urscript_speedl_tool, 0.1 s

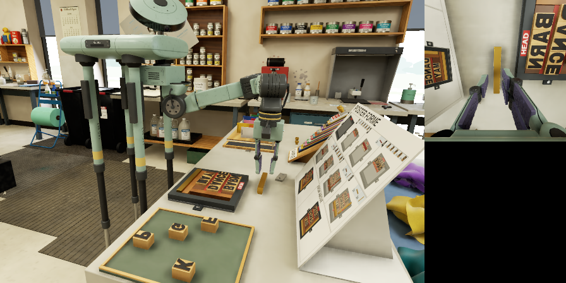R 169 307 749, 0 100 0, -95 -1 30, 28. Base. Camera 365, 0 29 96, 100 -2 0

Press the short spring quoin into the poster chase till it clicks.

speedl(in_tool([0.000, 0.000, 0.000, 0.00, 0.00, 0.00]), a=5)
rq_move(196)
set_base([0.000, 0.000, 0.00])
